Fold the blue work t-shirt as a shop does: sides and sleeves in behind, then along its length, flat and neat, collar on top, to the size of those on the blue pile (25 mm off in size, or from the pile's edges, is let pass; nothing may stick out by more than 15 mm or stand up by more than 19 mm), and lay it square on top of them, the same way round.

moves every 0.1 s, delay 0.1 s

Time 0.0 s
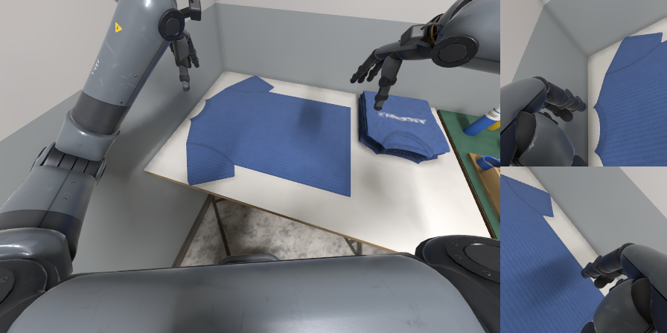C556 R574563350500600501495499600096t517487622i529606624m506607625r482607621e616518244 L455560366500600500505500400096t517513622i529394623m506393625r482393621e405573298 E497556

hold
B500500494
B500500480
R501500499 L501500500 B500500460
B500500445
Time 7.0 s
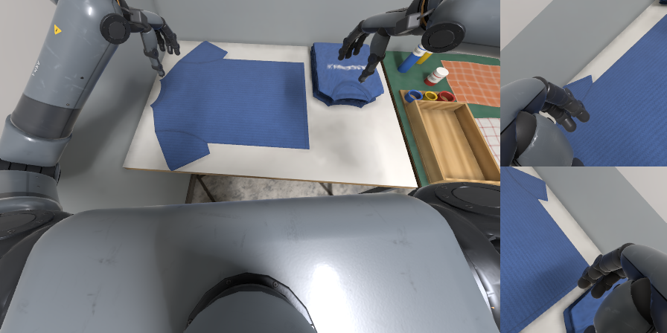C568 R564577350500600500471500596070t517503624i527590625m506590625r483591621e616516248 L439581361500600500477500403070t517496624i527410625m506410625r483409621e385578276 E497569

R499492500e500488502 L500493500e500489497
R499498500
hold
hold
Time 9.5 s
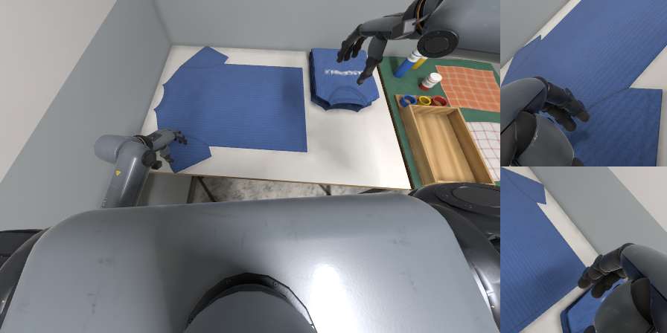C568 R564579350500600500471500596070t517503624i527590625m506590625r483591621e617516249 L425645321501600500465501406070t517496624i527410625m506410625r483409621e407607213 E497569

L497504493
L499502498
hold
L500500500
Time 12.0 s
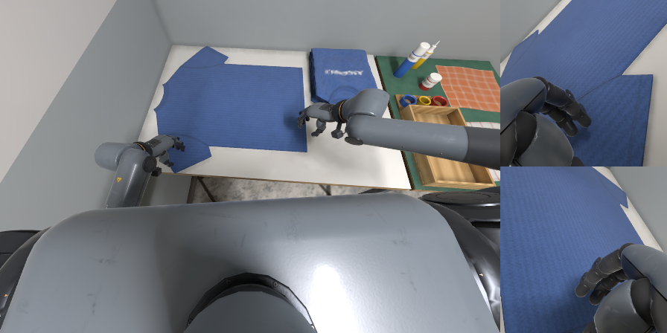C568 R552636339501600500435501576041t518521623i526577624m506580624r485579621e622549261 L424647318499600500465500406052t517487624i527419625m506417624r484418621e409607208 E497569

R494522491500496501500t500499500i500499500m500500501r500498500 Lt500500499i500502500r500502500
R494519492501496500500t500498500m500498500r500499500 Lt500499500i500502500m500501500
R497514495t500499500 Lt500492499i499506499m500504499
R499507497500499500500 Lt500497500i500502500m500501500
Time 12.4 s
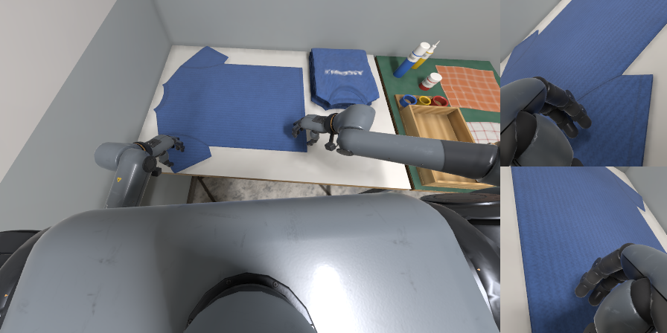C568 R549645336500600500431500572044t517517623i526577625m506579625r485577621e621557261 L424647318499600500465500406051t517487623i527420625m506419625r484420621e409607208 E497569

Lt500499500i500499500
Lt500504501
Lt500503500
R499501501 L500502499
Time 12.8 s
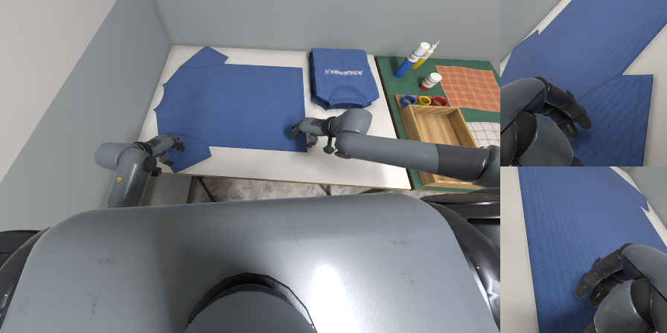C568 R549647335500600500430500571044t517517623i526577625m506577624r485577621e621558260 L424647318499600500465500406047t517485624i526421624m506421624r484420621e409607208 E497569

R499504501 L500505498
R499507501 L501507497
R499508501 L501507496
R499508501 L501508496
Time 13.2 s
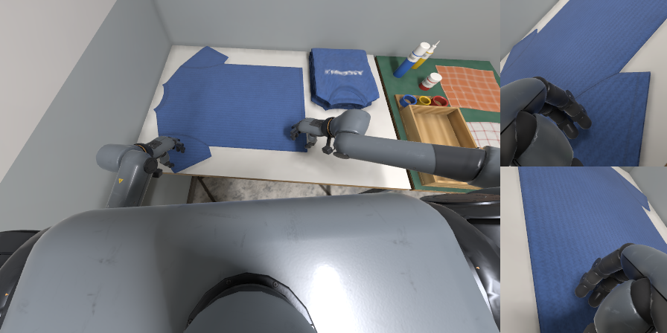C568 R548649335500600500430500571044t517517623i526577625m506577624r485577621e621560261 L424649318500600500465500406049t517486623i527421624m506421625r484420621e410607207 E497569

R498507500 L501508496
R499506500 L500506497
L500503499
hold
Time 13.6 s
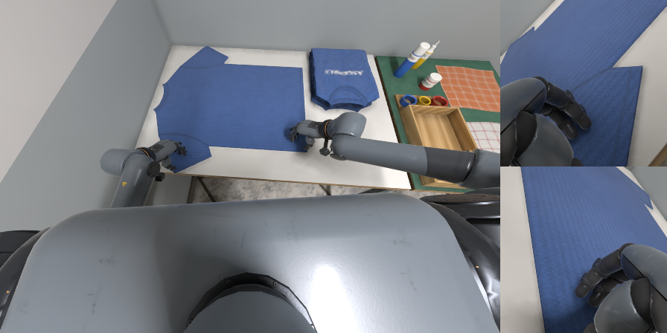C568 R548652336500600500430500571044t517517623i526577625m506577624r485577621e620563261 L424652316499600500465500406049t517486623i527421624m506421625r484420621e411606206 E497569

hold
hold
R500502500 L500502500
R500504500 L500504500
R500504500 L500504500
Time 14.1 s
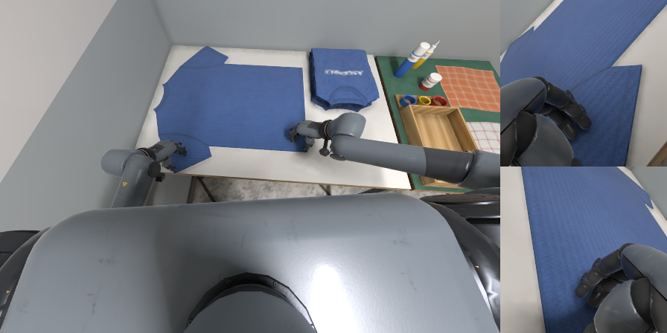C568 R548652336500600500430500571044t517517623i526577625m506577624r485577621e620563261 L424652316499600500465500406049t517486623i527421624m506421625r484420621e411606206 E497569

hold
R500500500
hold
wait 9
R500503500 L500502500
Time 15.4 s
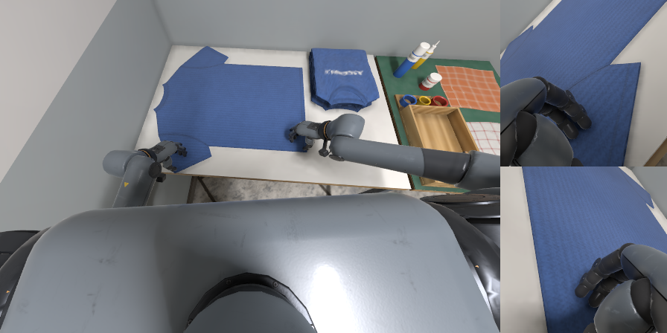C568 R548653336500600500430500571044t517517623i526577625m506577624r485577621e620564261 L424653316499600500465500406049t517486623i527421624m506421625r484420621e411606206 E497569

R500505500 L500504500
Ri500501500
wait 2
Ri500502500m500501501
L500501500
R501504500500500500500 L500503500501499500500
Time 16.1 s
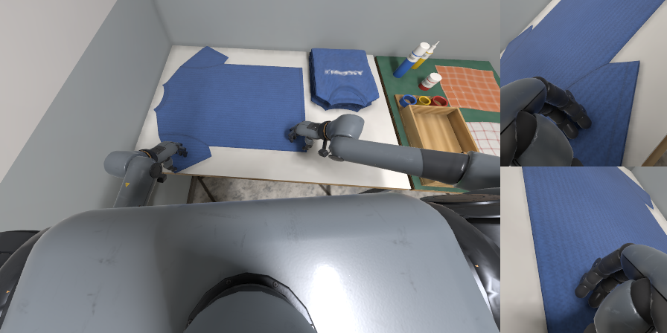C568 R548654336500600501430499571043t517516623i526576624m506576624r485577621e620564261 L424654316500600500465500406049t517486623i527420624m506420625r484420621e411606206 E497569

R501504499501500501500 L500504500501499499500
L500503500501500499500
Rm500502500
Lt501499501
